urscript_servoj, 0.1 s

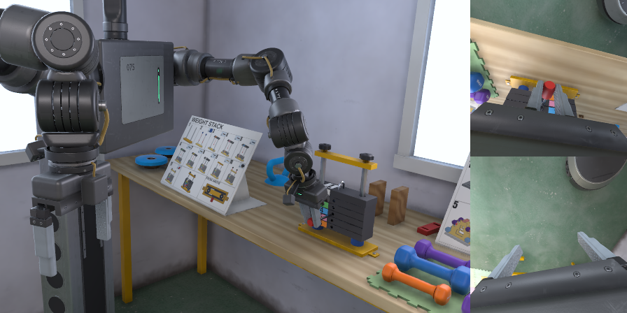R joints -13 109 8 117 -76 14 122, 353 -550 1014, 0 0 -100, 0 100 0, 110. L joints 96 -11 -132 68 -69 6 -130, 596 92 852, 18 33 -93, -87 49 0, 22. Torso joints 740. Base. Camera 755 -1021 1308, -32 91 -25, 94 34 3
servoj([-0.2270, 1.9070, 0.1357, 2.0359, -1.3290, 0.2455, 2.1271]) # right
rq_move(0) # right
servoj([1.6694, -0.1841, -2.3008, 1.1930, -1.2021, 0.1113, -2.2640]) # left
rq_move(204) # left
set_torso([0.740])
set_base([0.000, 0.000, 0.0000])

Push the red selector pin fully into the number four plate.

servoj([1.6702, -0.1739, -2.3048, 1.1944, -1.1970, 0.1092, -2.2719]) # left
rq_move(254) # left
set_base([0.000, 0.000, 0.0001])
